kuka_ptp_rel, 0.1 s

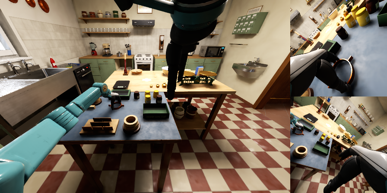R joints 137 4 -76 90 -88 104 -94, 407 47 375, 0 0 -100, 100 0 0, 96, tips 15 -12 123, 21 106 124, 4 106 125. L joints 72 42 -41 46 57 -59 -3, 674 480 20, 0 0 -100, -100 -8 0, 81, tips 15 1 125, 24 -96 126, 6 -96 126. Torso joints 275. Camera 165 33 474, 80 31 -51, 36 -93 0

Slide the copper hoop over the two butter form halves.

L: PTP_REL {A1 1.09, A2 0.74, A3 0.16, A4 1.96, A5 -0.31, A6 -2.32, A7 1.08}
L: GRIP(66.2)
